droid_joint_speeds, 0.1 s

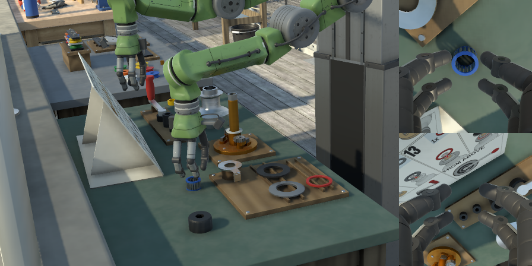R joints 20 -14 78 41 131 133 -106, 490 -343 172, 0 0 -100, -79 -62 0, 30, tips 18 -23 147, 18 23 147, -18 23 147, -18 -23 147. L joints -13 24 31 31 147 104 12, 594 74 53, -1 0 -100, 85 53 -1, 31, tips 18 24 147, 18 -24 146, -18 -24 146, -18 24 146. Torso joints 819. Base. Camera 1449 1293 686, -55 -76 -34, -79 61 -7

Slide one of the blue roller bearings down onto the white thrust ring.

[0.00, 0.01, 0.00, 0.00, 0.00, 0.00, 0.00, 0.76, 0.000, 0.000, 0.000, 0.000, 0.000, 0.000, 0.000, 0.000, 0.000, 0.000, 0.000, 0.000, 0.00, 0.01, -0.01, 0.00, 0.00, 0.00, 0.00, 0.75, 0.000, 0.000, 0.000, 0.000, 0.000, 0.000, 0.000, 0.000, 0.000, 0.000, 0.000, 0.000, 0.000, 0.000, 0.000, 0.00]
